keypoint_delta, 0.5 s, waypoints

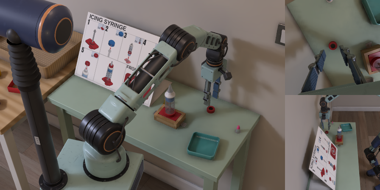R 241 1339 1461, 0 100 -1, -66 -1 -75, 49. Base. Camera 2191, -2 67 74, 100 3 0

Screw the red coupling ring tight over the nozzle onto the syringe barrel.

R499552495503498502503500502 B500500500
